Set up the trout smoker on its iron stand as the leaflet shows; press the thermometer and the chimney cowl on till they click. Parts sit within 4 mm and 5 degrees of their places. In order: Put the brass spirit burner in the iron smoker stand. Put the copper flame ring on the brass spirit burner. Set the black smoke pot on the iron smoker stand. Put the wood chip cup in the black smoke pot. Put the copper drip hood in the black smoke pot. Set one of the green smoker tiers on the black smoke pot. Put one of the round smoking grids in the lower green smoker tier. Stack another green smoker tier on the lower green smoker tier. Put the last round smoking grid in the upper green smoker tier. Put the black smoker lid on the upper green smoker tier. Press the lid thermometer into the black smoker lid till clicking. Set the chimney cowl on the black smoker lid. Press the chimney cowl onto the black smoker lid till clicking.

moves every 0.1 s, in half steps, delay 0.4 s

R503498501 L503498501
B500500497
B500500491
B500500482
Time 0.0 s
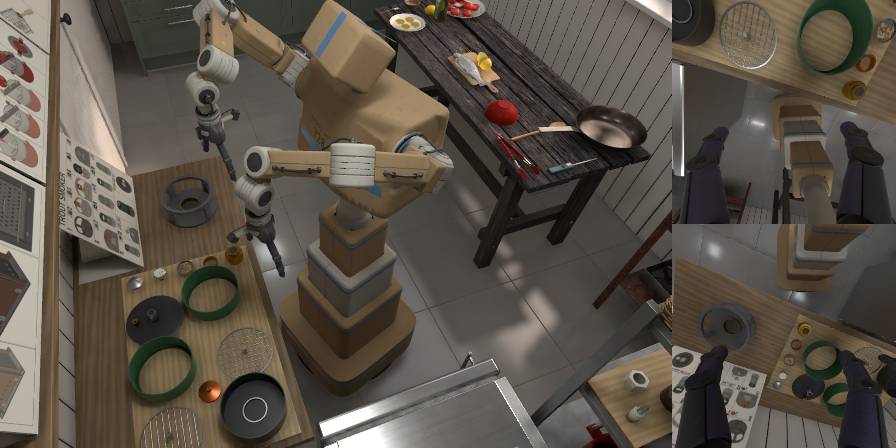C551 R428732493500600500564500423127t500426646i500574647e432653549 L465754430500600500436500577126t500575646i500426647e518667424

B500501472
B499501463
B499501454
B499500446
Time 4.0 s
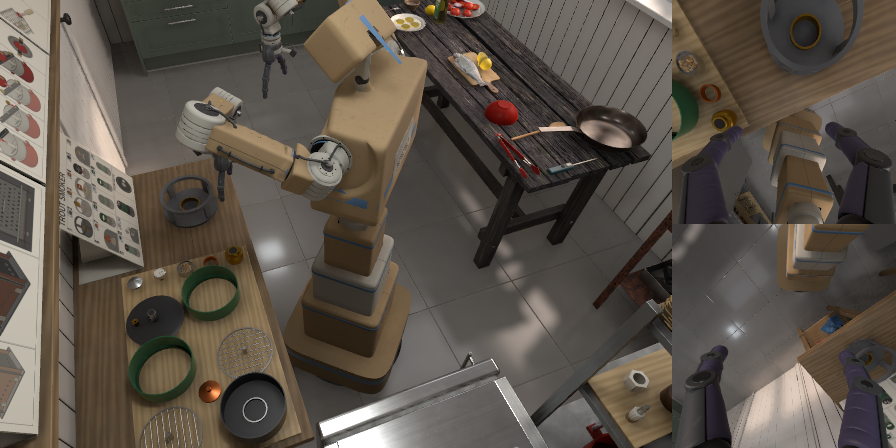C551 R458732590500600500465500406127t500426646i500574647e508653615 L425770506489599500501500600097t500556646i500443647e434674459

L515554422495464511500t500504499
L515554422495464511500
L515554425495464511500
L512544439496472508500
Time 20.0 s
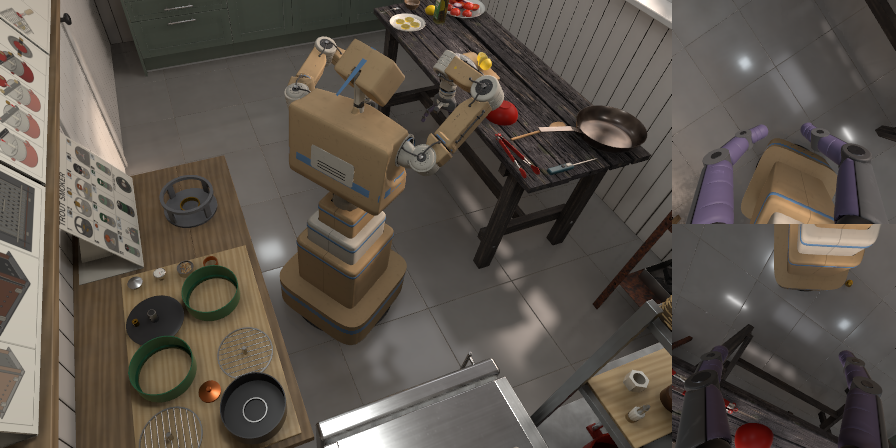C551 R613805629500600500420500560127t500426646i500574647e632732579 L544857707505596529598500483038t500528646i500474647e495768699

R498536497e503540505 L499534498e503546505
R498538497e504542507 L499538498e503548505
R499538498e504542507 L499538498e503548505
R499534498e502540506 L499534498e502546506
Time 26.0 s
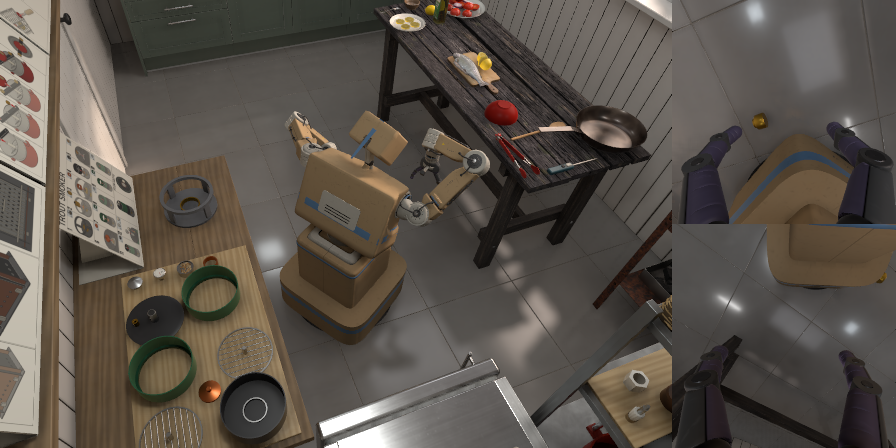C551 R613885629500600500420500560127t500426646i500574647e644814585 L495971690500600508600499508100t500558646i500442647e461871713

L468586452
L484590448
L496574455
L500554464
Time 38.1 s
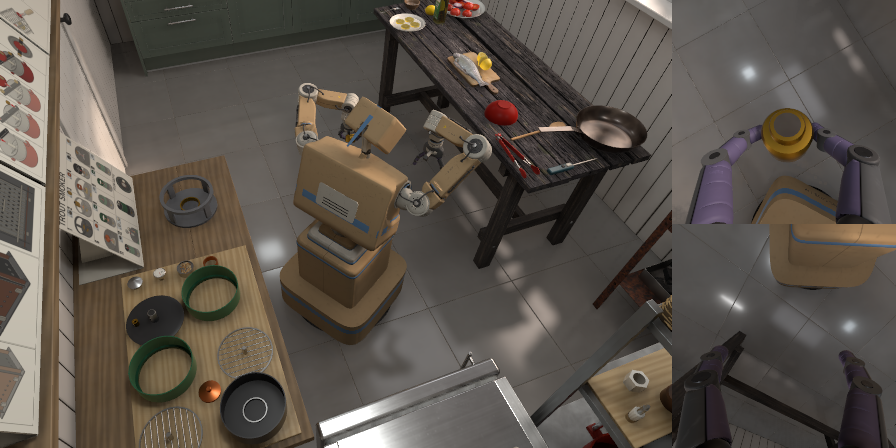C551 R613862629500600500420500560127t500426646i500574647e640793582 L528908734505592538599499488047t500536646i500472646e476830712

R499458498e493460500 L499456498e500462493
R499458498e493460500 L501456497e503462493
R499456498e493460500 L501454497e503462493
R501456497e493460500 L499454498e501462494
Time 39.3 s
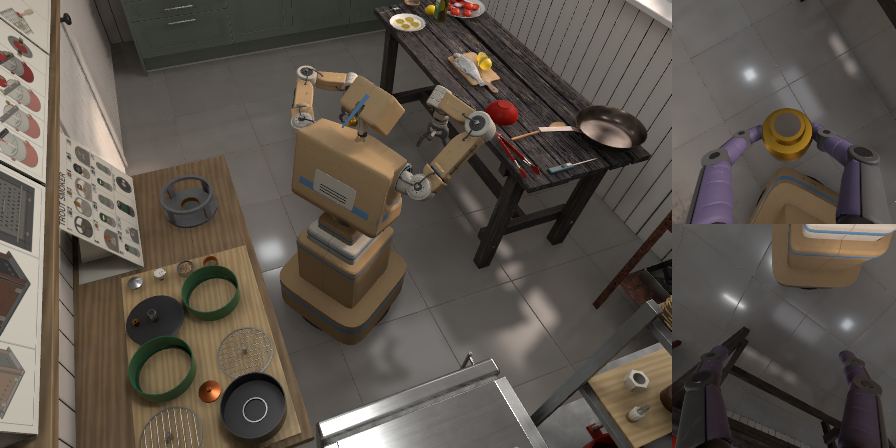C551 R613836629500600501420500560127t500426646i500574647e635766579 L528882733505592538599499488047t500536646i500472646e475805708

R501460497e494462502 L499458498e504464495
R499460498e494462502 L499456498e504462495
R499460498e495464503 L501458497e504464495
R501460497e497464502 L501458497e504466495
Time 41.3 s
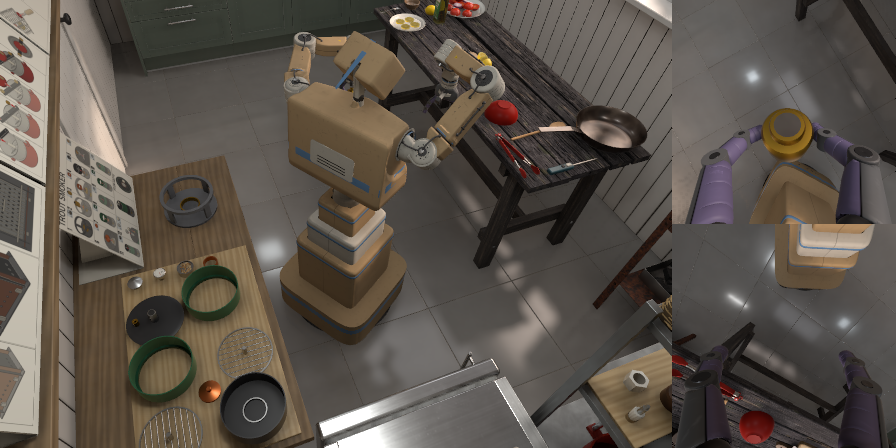C551 R613792629500600500420500560127t500426646i500574647e629721577 L528838734505593537599500488047t500536646i500472646e475764702

R499488496 L499486496
hold
hold
hold
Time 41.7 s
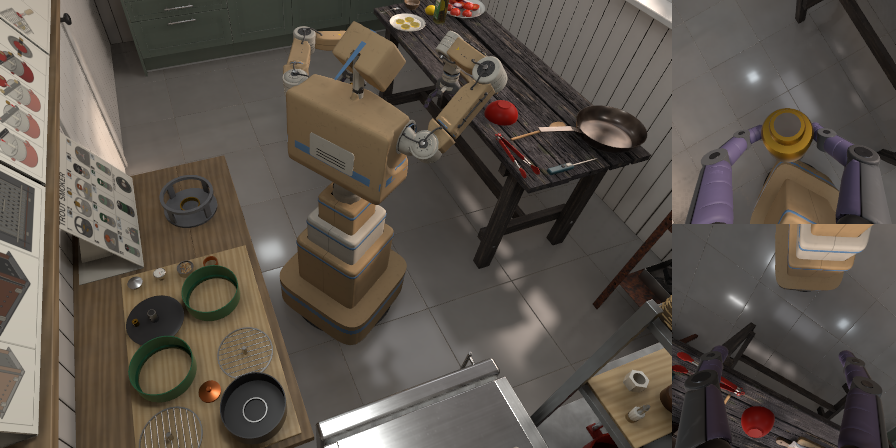C551 R613786629500600500420500560127t500426646i500574647e629714578 L528832733505593537599500488047t500536646i500472646e475757702

hold
R501490497e499494503 L499488498e504496499
R501480497e499482503 L499476498e504486499
R498468497e498472501 L501466497e503474498
R498460497e497464502 L501458497e505464497
R499452496e496458501 L501450497e505458497
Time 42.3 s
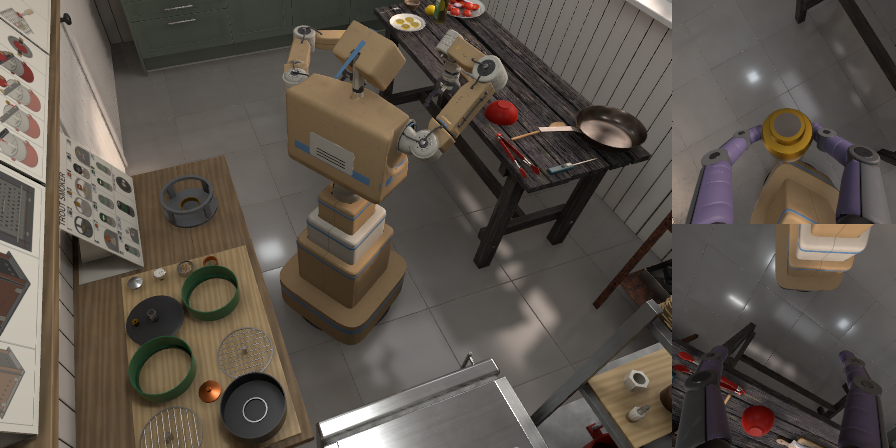C551 R613785629500600500420500560127t500426646i500574647e629713578 L528831733505593537599500488047t500536646i500472646e475756702

R499444496e493452500 L501442497e505452497
R501446497e494454502 L499444496e503454498
R499450498e495456503 L499448496e503456498
R499454498e497458502 L499452498e503458498
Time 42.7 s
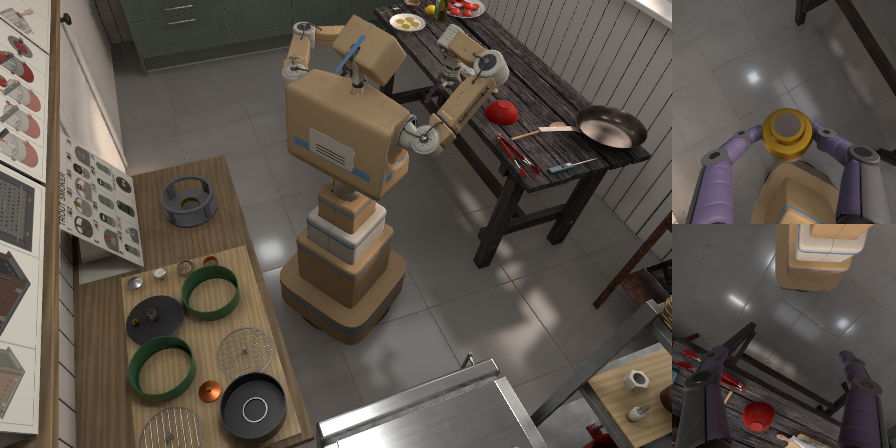C551 R613779629500600500420500560127t500426646i500574647e629707577 L528825734505593537599500488047t500536646i500472646e475751701

R501454497e497458502 L499452498e503456498
R499454496e497458502 L499452496e503458498
R498454497e497460502 L499452496e505458497
R498456497e498460504 L501454497e506458498
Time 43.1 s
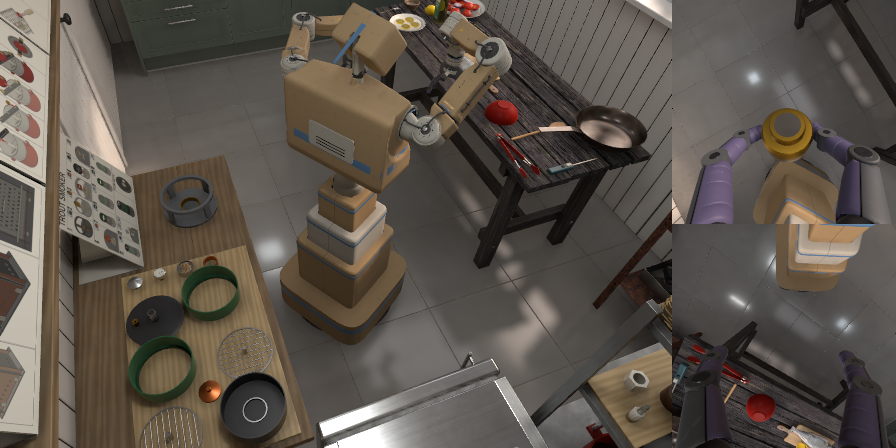C551 R613768629500600500420500560127t500426646i500574647e628697577 L528814733505593537599500488047t500536646i500472646e475741701

R501458497e499460503 L501456497e506460498
R501456497e499458503 L501454497e504460499
R499450496e497456502 L499450496e503456498
R499452496e497458502 L498452497e503456498
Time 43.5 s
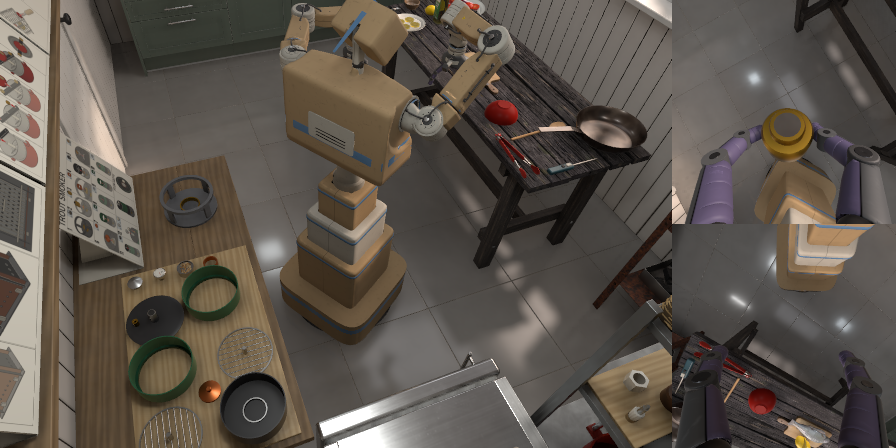C551 R613759629500600500420500560127t500426646i500574647e627687577 L528805733505593537599500488047t500536646i500472646e475731700

R499458496e498460504 L498454497e504460499
R499458498e498460504 L501454497e504458499
R499458498e498460504 L501454497e506458498
R499454496e498460504 L499452496e504458499
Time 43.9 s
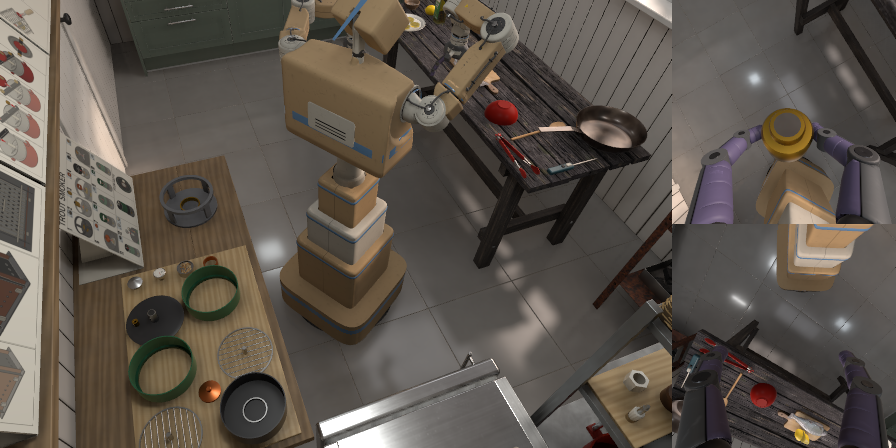C551 R613749629500600500420500560127t500426646i500574647e627678577 L528796734505593537599500488047t500536646i500472646e475722700

R499456496e499462503 L499454496e504460499
R499460496e501462504 L499458496e504462499
R501468497e503464505 L501466497e506464498
R501478497e503476505 L501476497e506476498
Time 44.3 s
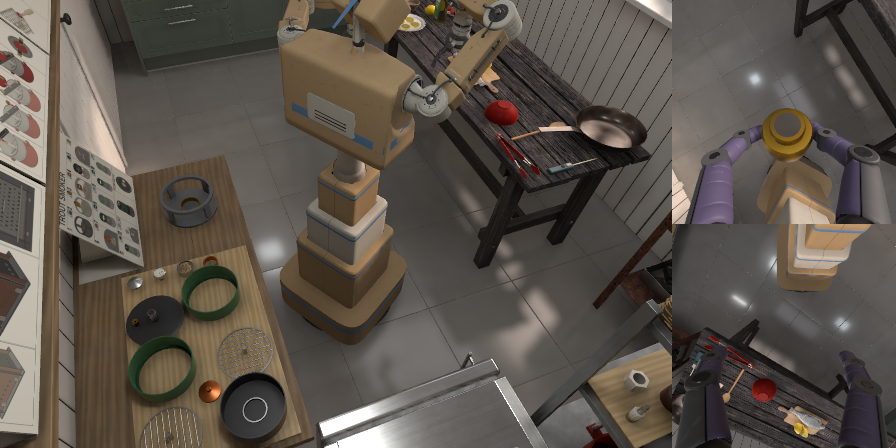C551 R613741629500600500420500560127t500426646i500574647e626669577 L528786734505593537599500488047t500536646i500472646e475713700

R499488496
hold
hold
hold
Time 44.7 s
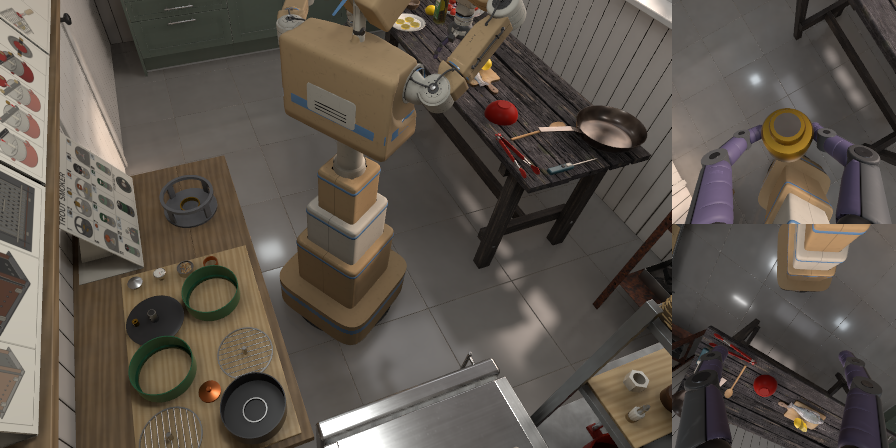C551 R613732629500600500420500560127t500426646i500574647e627660577 L528778734505593537599500488047t500536646i500472646e475705700

hold
L499494496
B499500502
B498500507
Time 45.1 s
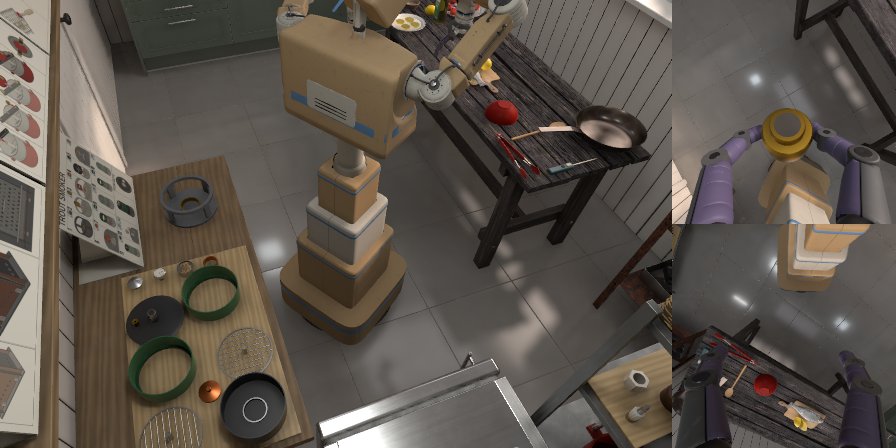C551 R613731629500600500420500560127t500426646i500574647e627659577 L528778734505593537599500488047t500536646i500472646e475704700

B497501513
B495501519
B493501526
B491501531
B490502537
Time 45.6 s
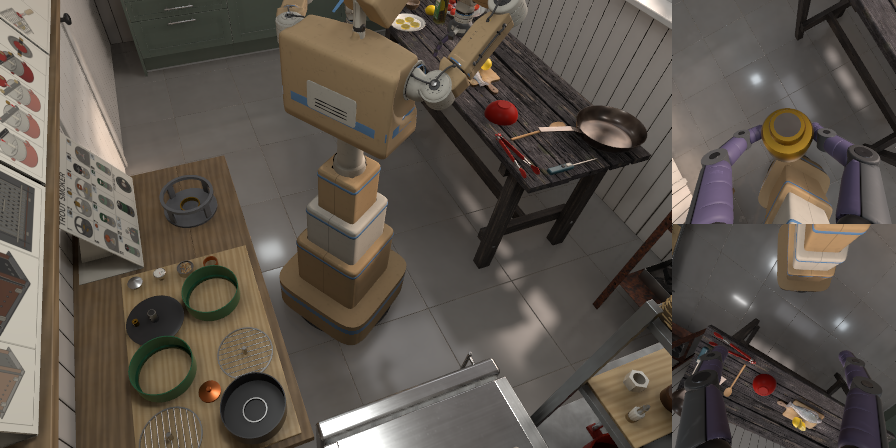C551 R612731630500600500419500559127t500426646i500574647e627659578 L526777733504593537599500490047t500536646i500472646e473703699

B488502543
B486502549
B485502554
B484502558
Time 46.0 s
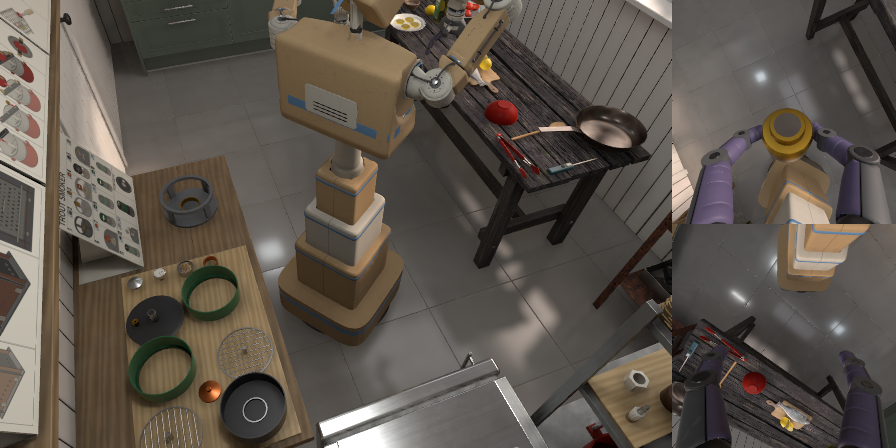C551 R605731635500600500415500552127t500426646i500574647e625659583 L511777731501593538600500498047t500536646i500472646e463703693

B483502562
B481502567
B480502571
B479503574
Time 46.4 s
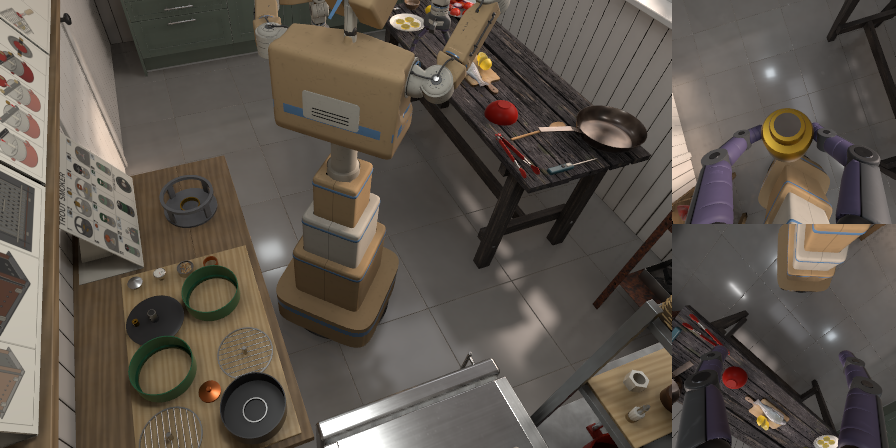C551 R592731642500600500408500539127t500426646i500574647e620659593 L485777723496593537599500513047t500536646i500472646e444703679

B479503577
B478502579
B477502582
B477503583
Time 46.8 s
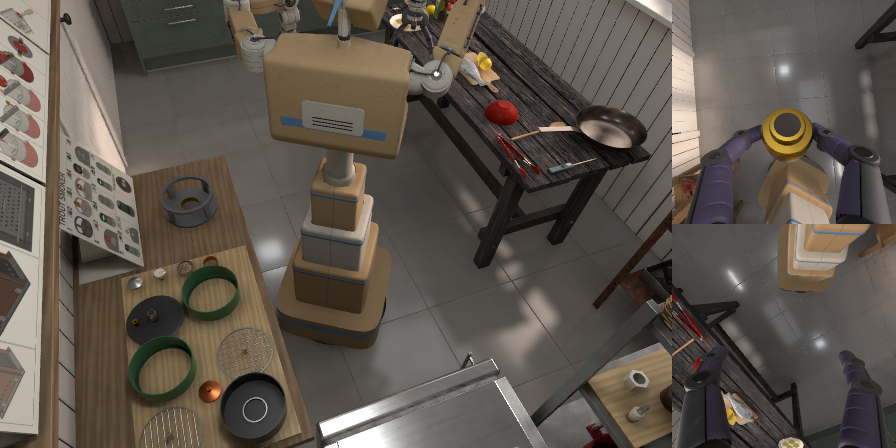C551 R573731649500600500402500519127t500426646i500574647e610659606 L452777706488593536595500532047t500536646i500472646e421703656

Lt500474492i500534487 B476503587
B475502588
B475502588
B475503589
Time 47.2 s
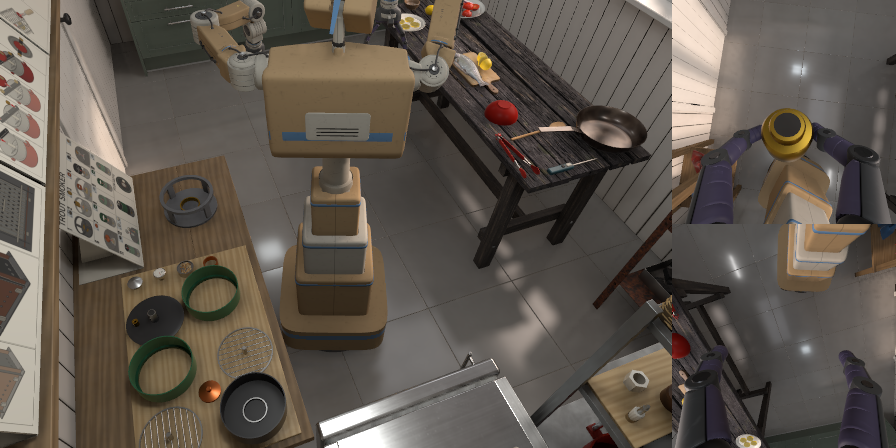C551 R550731651500600500400500496127t500426646i500574647e596659619 L418777679480593532584500554047t500536646i500472646e400703623

B476503586
Li500536486 B476502586
B476502586
B477502582
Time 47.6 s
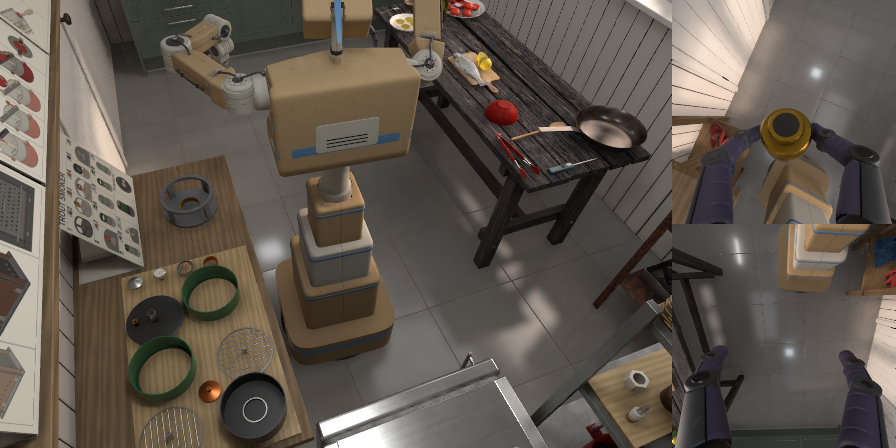C551 R524731648500600500405500470127t500426646i500574647e577659628 L390777640473593526568500574047t500535645i500471646e386703582

B477502581
B478503580
B479503575
B480502572
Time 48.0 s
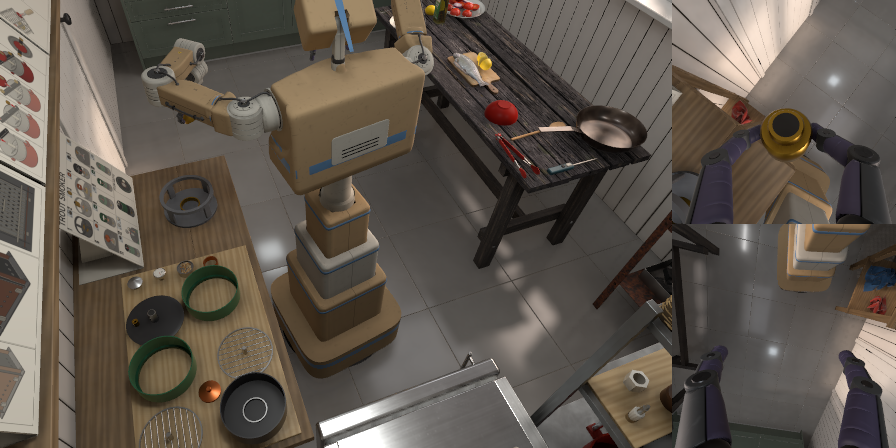C551 R500731638500600500415500447127t500426646i500574647e556659632 L372777597467593518547500588047t500534645i500471646e384703540

B481502570
B482502564
B483502561
B484502556
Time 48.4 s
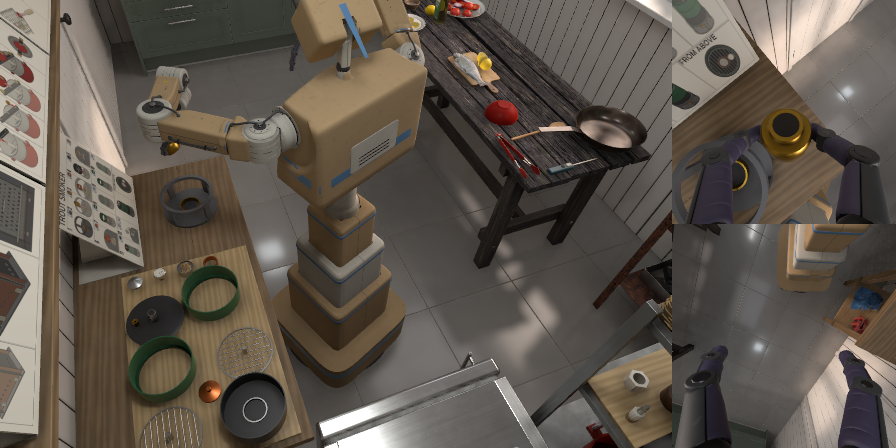C551 R481731624501600500430500429127t500426646i500574647e537659632 L367777554464593510525500597047t500534645i500471646e391703501

B485502552
B487502546
B489501540
B491501535
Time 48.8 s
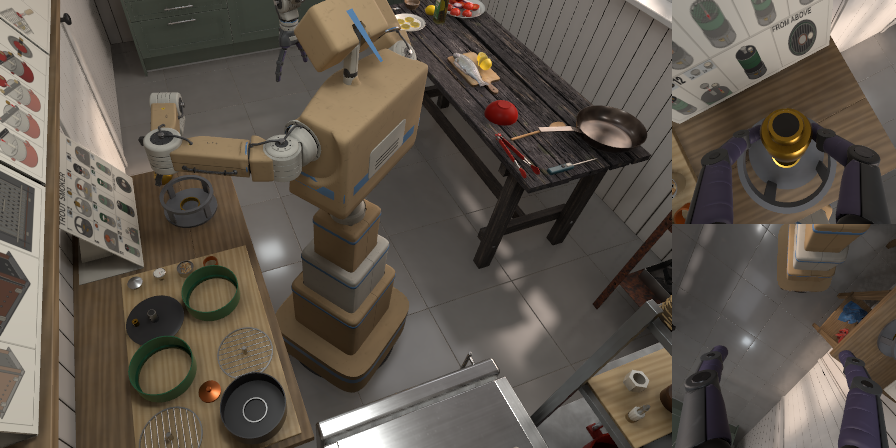C551 R469731610500600500445500417127t500426646i500574647e522659628 L370777520462593503506500600047t500534645i500471647e404703471

B492501529
B494501522
B495501517
B497501512
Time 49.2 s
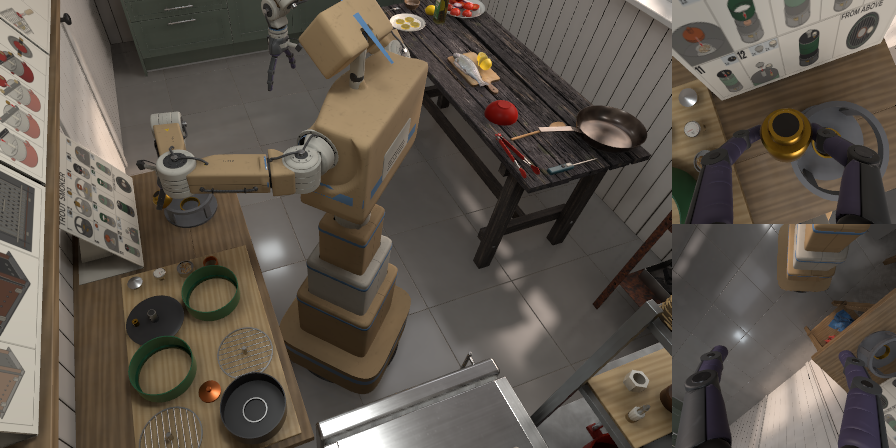C551 R462731599500600500456500410127t500426646i500574647e512659623 L375777496462593498493500600047t500534645i500471647e417703452

hold
hold
hold
hold
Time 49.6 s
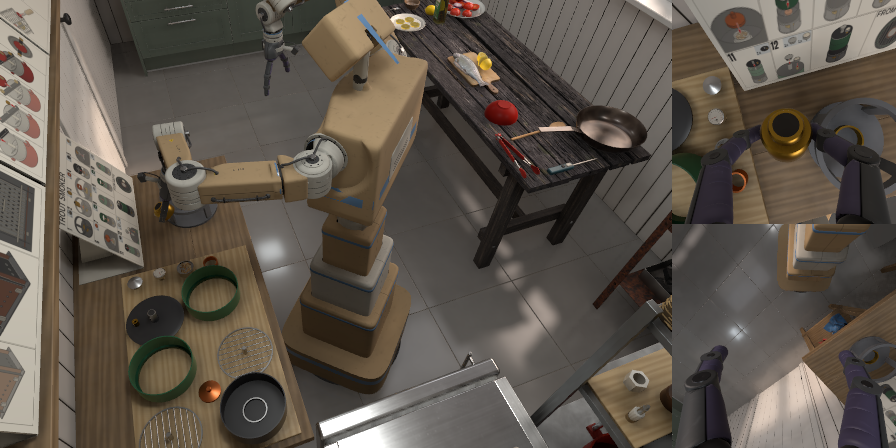C551 R459731593500600500462500408127t500426646i500574647e507659620 L379777485463593495487500599047t500534645i500471647e424703442

hold
R504498499
hold
hold
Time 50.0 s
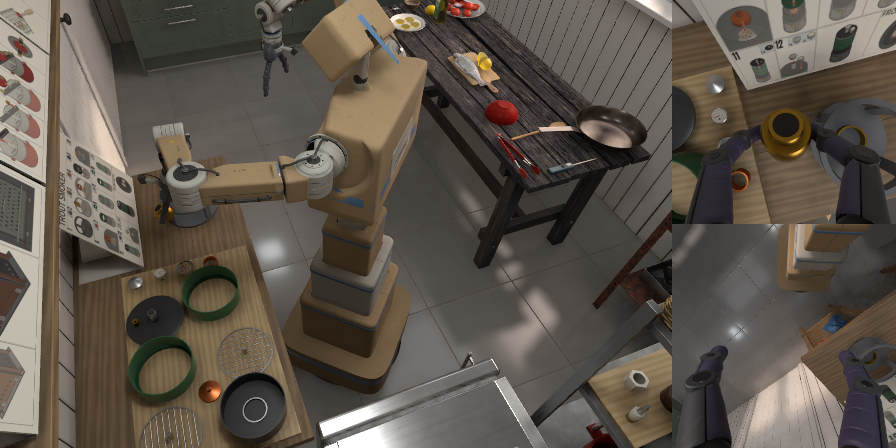C551 R459731593500600500462500407127t500426646i500574647e506659620 L379777485463593495486500599047t500534645i500471647e425703441

L506512498498498508500e498502504
L510528493497494517500e499506503
L512546489494490523500e497510514
L514558488493488529500e495516528
L517562489493488533500e495522542
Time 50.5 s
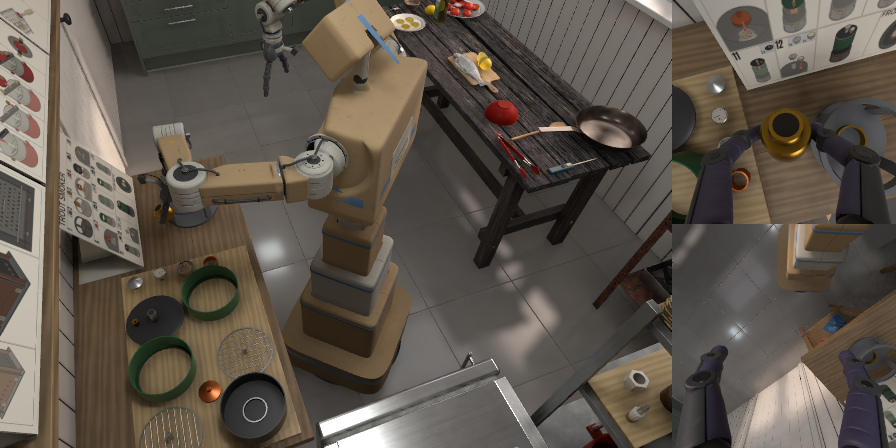C551 R459731593500600500462500407127t500426646i500574647e506659620 L379777485463593495486500599047t500534645i500471647e425703441

L517562489493488533500e495528557
L515564487492488534500e499550566
L514562488491490533500e508570569
L515560490493490529500e511574560
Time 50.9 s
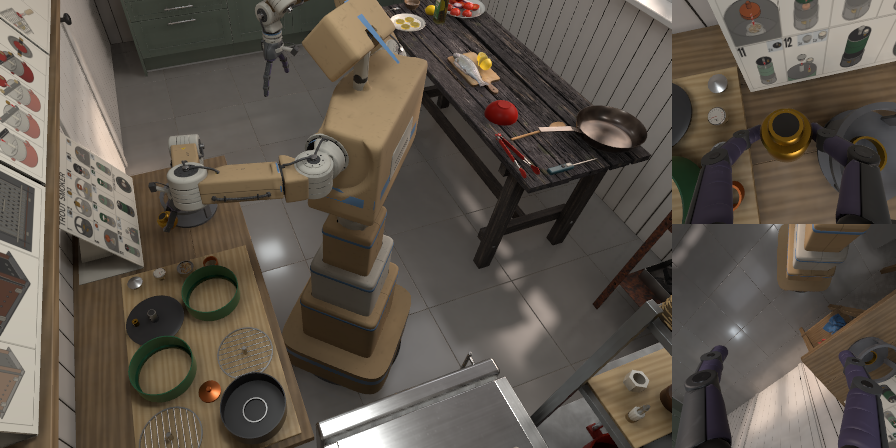C551 R459731593500600500462500407127t500426646i500574647e506659620 L380787483449585488480501598047t500534645i500471647e425705444

L512552492495492525500
L508540494
L506528498499498506500
L504514499e504518499
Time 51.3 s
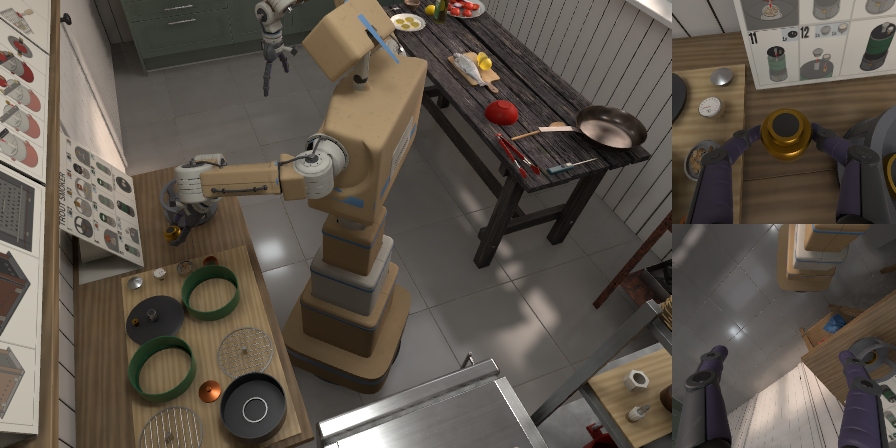C551 R459731593500600500462500407127t500426646i500574647e506659620 L382801480432570479472501596047t500534645i500471647e425715456

hold
hold
hold
L503496498t500488498i500520495
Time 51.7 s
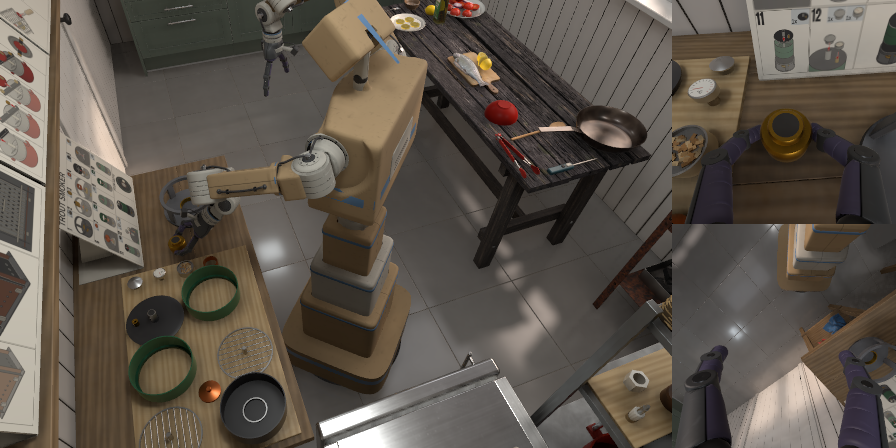C551 R459731593500600500462500407127t500426646i500574647e506659620 L384810479425561475468500595047t500534645i500471647e428726463

Lt500499500i500501500
Lt500502500i500498500
L503494501t500504500i500496500
L502492499502502492500t500510500i500487500
L502490499505504482500t500516500i500481499
L502488499507506474500t500509500i500485499
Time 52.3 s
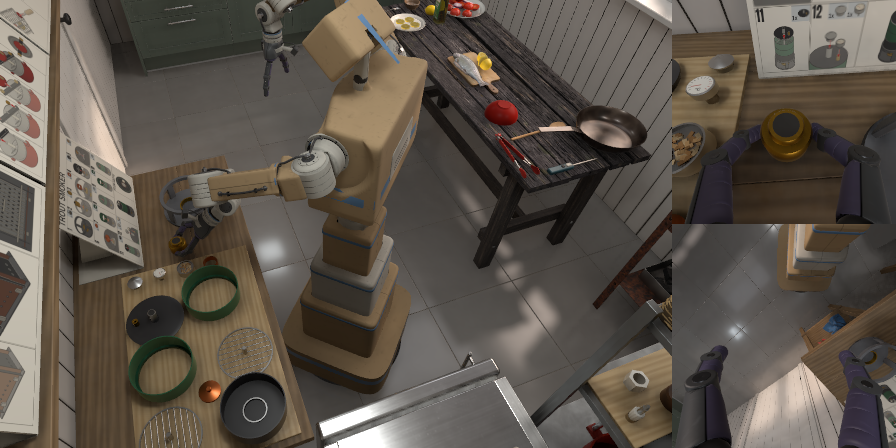C551 R459731593500600500462500407127t500426646i500574647e506659620 L384811478425561475468500595049t500536646i500470647e428727462

L503486501508508466500t500503500i500493499
L501486502509510463500i500498500
L499486503509510463500
L499486503511508463500
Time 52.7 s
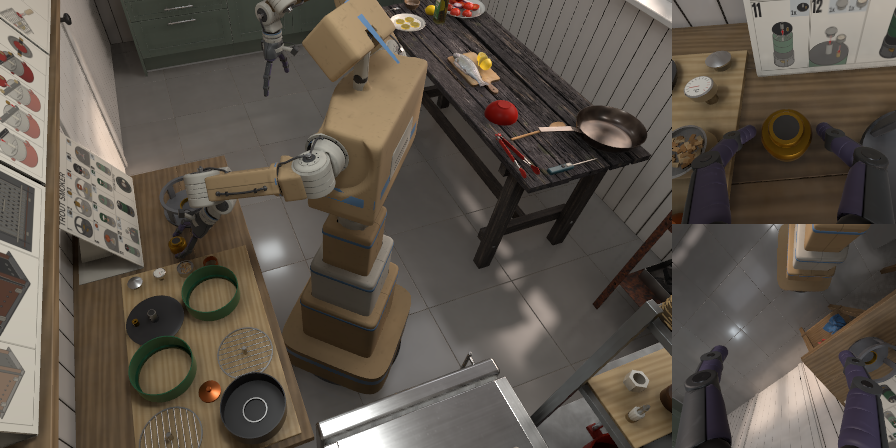C551 R459731593500600500462500407127t500426646i500574647e506659620 L384810478430568477469500595076t500549646i500456647e427724459

L498486501511508463500
L500488500509508470500
L501490502505506479500
L503494501504502488500
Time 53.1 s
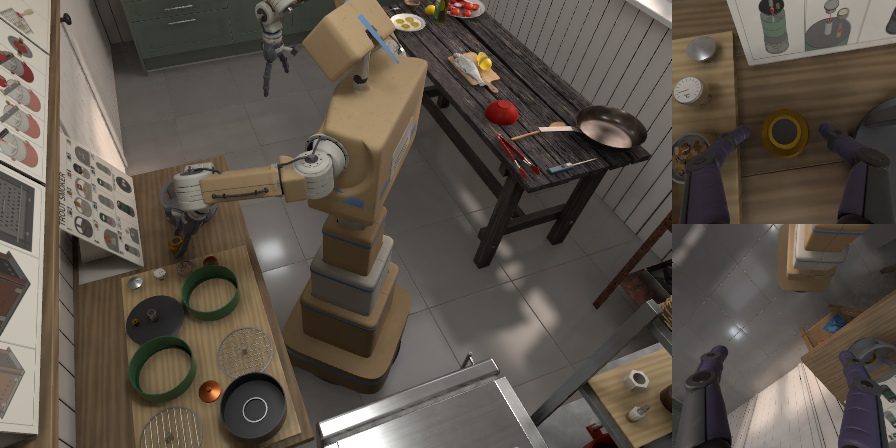C551 R459731593500600500462500407127t500426646i500574647e506659620 L384808479449585486476502597081t500549646i500452646e425714449

hold
L503496501
hold
Lt500494500i500506500
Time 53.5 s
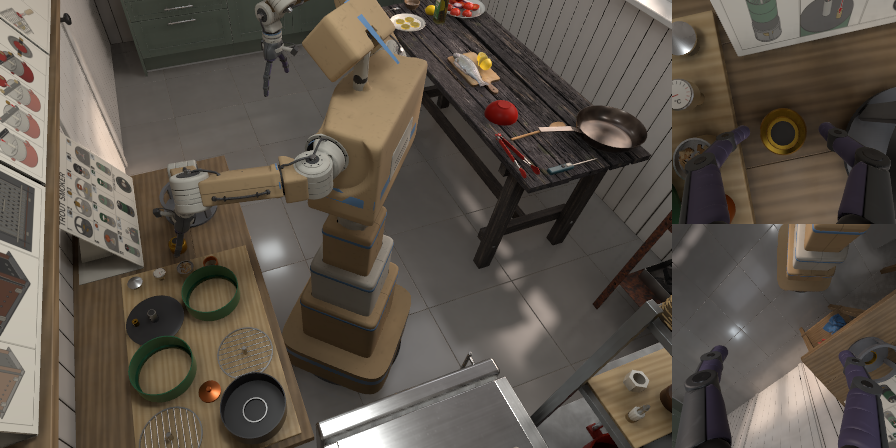C551 R459731593500600500462500407127t500426646i500574647e506659620 L384807480465594493481500598081t500549646i500452646e425710444

L502500499t500488500i500512500
L502502499i500512500
L502502499t500490500i500512500
Lt500489500i500512500
Lt500498500i500504500
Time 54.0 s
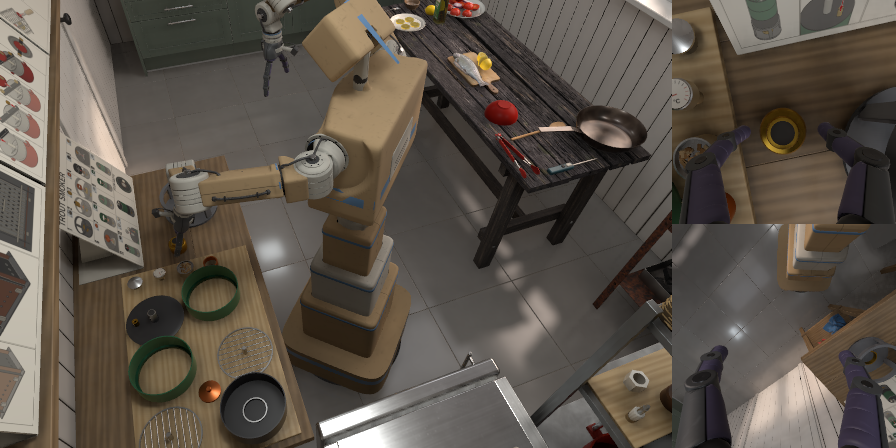C551 R459731593500600500462500407127t500426646i500574647e506659620 L384807480466594494481500598075t500546646i500454646e425710443

Lt500492498i500514497
Lt500483495i500526492
Lt500478494i500532489
hold
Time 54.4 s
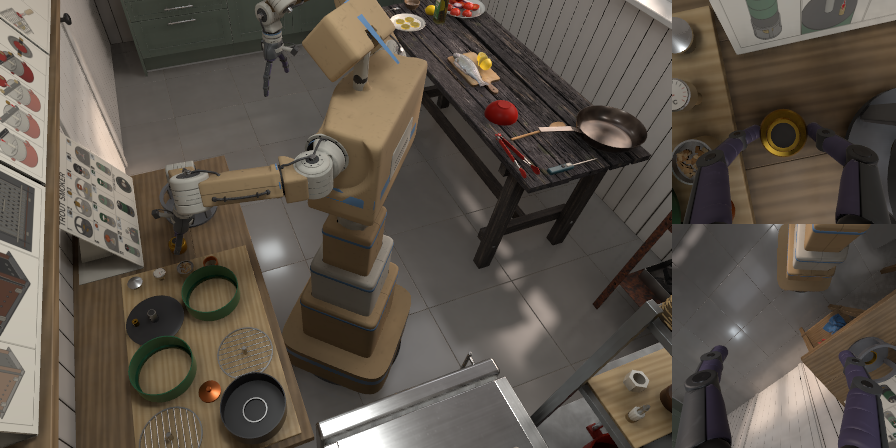C551 R459731593500600500462500407127t500426646i500574647e506659620 L383808479466594494481500598051t500534646i500467647e425710443

Lt500477494i500533489
L504494499
hold
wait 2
L504468499
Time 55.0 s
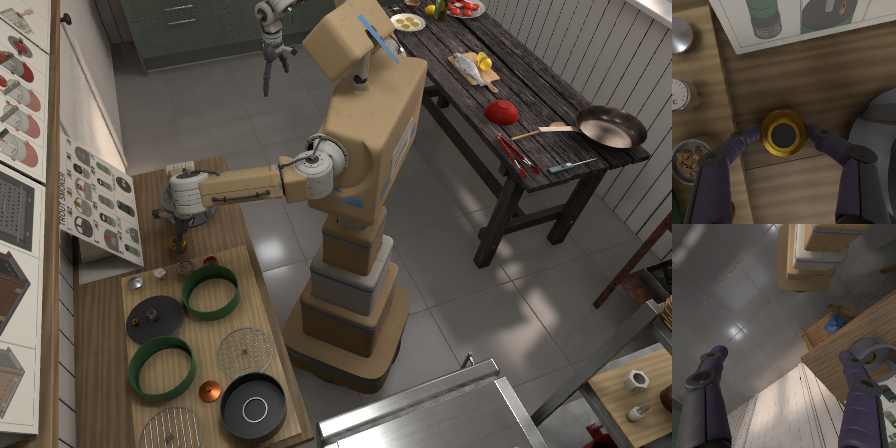C551 R459731593500600500462500407127t500426646i500574647e506659620 L383808479466594494481500598048t500532645i500468646e425710443

L505438504
L503416519500504500500
L505412535498508501500
L504412555498510501500
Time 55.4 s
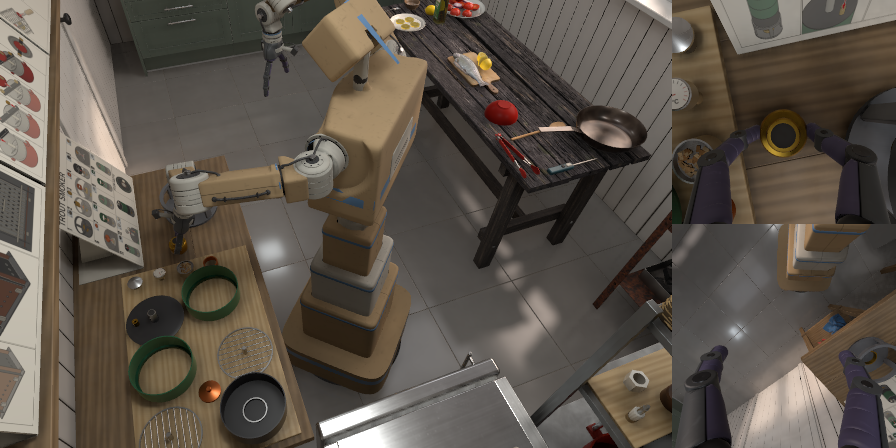C551 R459731593500600500462500407127t500426646i500574647e506659620 L384807479467594493481500598047t500532646i500468646e425710443

L505426569499512498500
L505456583499516498500
L506482595500518500500
L506500602500520500500
